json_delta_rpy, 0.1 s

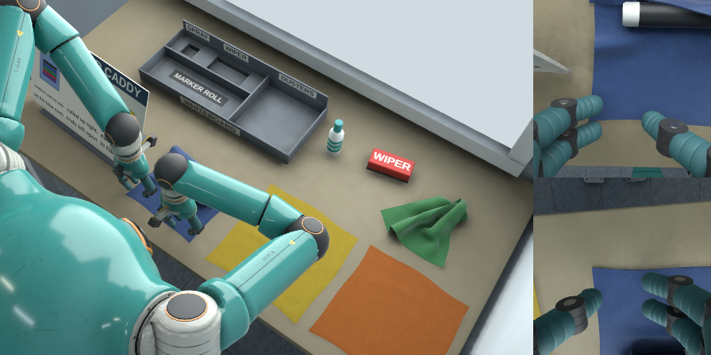R 318 27 39, 0 0 -100, -1 100 0, 30, tips 0 -24 145, 12 23 147, -12 23 147. L 327 179 41, -1 1 -100, 0 -100 -1, 29, tips 0 24 145, 12 -23 146, -12 -23 147. Base. Camera -84 -482 1264, 43 30 -85, 61 -79 3

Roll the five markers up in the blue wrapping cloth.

{"right": {"position": {"x": 0.1, "y": -0.6, "z": -3.8}}, "left": {"position": {"x": -0.8, "y": 0.3, "z": -3.5}}}
